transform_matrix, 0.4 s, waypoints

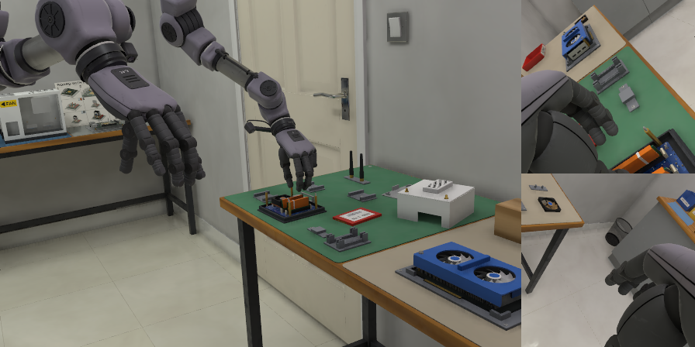R 400 -300 303, 0 0 -100, 100 0 0, 96, tips 15 -12 123, 26 105 124, 5 106 125, -16 106 122, -40 102 103. L 240 344 83, 6 -4 -100, -88 47 -7, 35, tips 15 -22 124, 23 -72 125, 5 -72 125, -11 -40 66, -27 -38 60. Base. Camera 893 -809 475, -53 81 -26, 84 53 -7
right matrix: -0.001 1.000 0.001 0.400 1.000 0.001 0.001 -0.300 0.001 0.001 -1.000 0.303; gripper: 0.096; thumb: 0.015 -0.012 0.123; index: 0.026 0.105 0.124; middle: 0.005 0.106 0.125; ring: -0.016 0.106 0.122; little: -0.040 0.102 0.103
left matrix: -0.471 -0.880 0.057 0.240 -0.882 0.470 -0.038 0.344 0.006 -0.068 -0.998 0.083; gripper: 0.035; thumb: 0.015 -0.022 0.124; index: 0.023 -0.072 0.125; middle: 0.005 -0.072 0.125; ring: -0.011 -0.040 0.066; little: -0.027 -0.038 0.060
base: 0.000 0.000 0.000

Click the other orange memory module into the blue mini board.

left matrix: -0.464 -0.886 0.012 0.237 -0.886 0.464 -0.004 0.346 -0.002 -0.012 -1.000 0.063; gripper: 0.042; thumb: 0.015 -0.019 0.124; index: 0.023 -0.075 0.125; middle: 0.005 -0.075 0.125; ring: -0.012 -0.040 0.066
